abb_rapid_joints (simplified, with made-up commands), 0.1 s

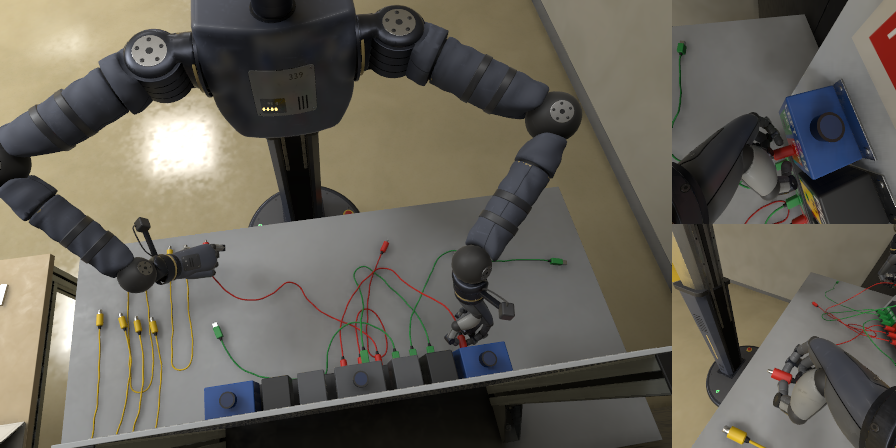R joints 77 67 -118 107 125 -55 -68, 291 -246 98, -43 -2 -90, -4 100 0, 3, tips 17 34 106, 18 58 108, 6 45 62, -10 43 56, -22 42 51. L joints 84 56 -110 97 -126 53 -14, 612 301 155, 54 -50 -68, -4 -82 57, 15, tips 17 -26 107, 17 -68 108, 6 -44 66, -10 -42 58, -22 -40 53. Torso joints 852. Base. Camera 709 11 1108, -40 7 -91, 15 99 1
T_ROB_R: MoveAbsJ [77.4,66.5,-117.7,107.4,125.1,-55.1,-68.5], v10, fine, tool0;
T_ROB_R: g_MoveTo 2.9;
T_ROB_R: Set_thumb [17.3,33.7,105.9];
T_ROB_R: Set_index [18.3,58.1,108.3];
T_ROB_R: Set_middle [6.2,45.1,62.5];
T_ROB_R: Set_ring [-10.0,43.0,56.1];
T_ROB_R: Set_little [-21.8,41.9,50.6];
T_ROB_L: MoveAbsJ [84.2,55.9,-109.5,97.2,-125.6,53.2,-14.1], v10, fine, tool0;
T_ROB_L: g_MoveTo 15.0;
T_ROB_L: Set_thumb [16.8,-26.1,106.6];
T_ROB_L: Set_index [17.1,-67.8,107.5];
T_ROB_L: Set_middle [6.3,-44.4,66.1];
T_ROB_L: Set_ring [-9.9,-41.6,58.1];
T_ROB_L: Set_little [-21.7,-40.2,52.8];
Set_torso [852.4];
Set_base [0.0,0.0,0.0];

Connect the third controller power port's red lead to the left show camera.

T_ROB_R: MoveAbsJ [72.6,61.9,-120.0,101.9,126.8,-49.7,-73.9], v300, fine, tool0;
T_ROB_R: g_MoveTo 0.0;
T_ROB_R: Set_thumb [18.7,43.8,101.6];
T_ROB_R: Set_index [21.3,44.2,99.5];
T_ROB_R: Set_middle [6.3,44.7,62.8];
T_ROB_R: Set_ring [-10.2,42.4,55.8];
T_ROB_R: Set_little [-21.4,41.9,50.5];
T_ROB_L: MoveAbsJ [84.7,56.6,-109.5,97.7,-125.2,53.3,-14.6], v30, fine, tool0;
T_ROB_L: g_MoveTo 16.7;
T_ROB_L: Set_thumb [16.9,-24.8,106.7];
T_ROB_L: Set_index [16.7,-69.1,107.6];
T_ROB_L: Set_middle [6.3,-44.4,72.0];
T_ROB_L: Set_ring [-9.9,-40.6,64.1];
T_ROB_L: Set_little [-20.8,-39.4,56.5];
